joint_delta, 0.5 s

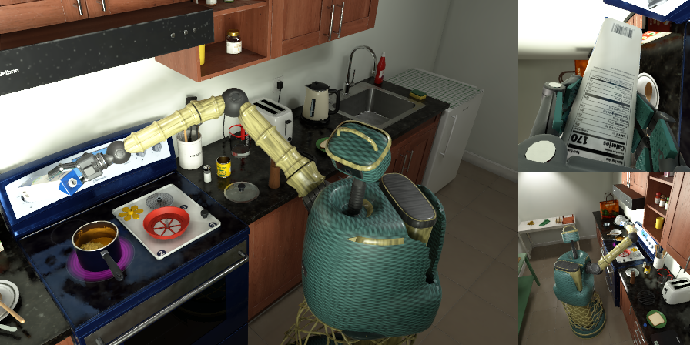R joints 138 41 32 85 -27 1 80, 1022 -337 312, 91 34 -25, -32 17 -93, 67. Torso joints 563. Base. Camera 587 1015 1224, -17 -81 -57, -98 19 2

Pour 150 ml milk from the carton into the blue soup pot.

R469530538523402649410497 B500500500
